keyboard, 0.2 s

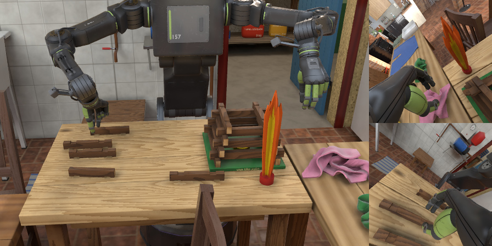R -325 648 1227, 1 100 1, 3 -1 100, 30, tips 15 24 124, 24 70 125, 6 69 126, -10 40 66, -21 39 60. L 371 511 1119, 0 100 1, -7 -1 100, 30, tips 15 -24 124, 24 -69 125, 6 -70 125, -10 -40 66, -22 -40 59. Base. Camera 733, 0 46 89, 100 1 0

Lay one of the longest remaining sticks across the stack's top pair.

R> a22 f15 s1 q4 L> x1
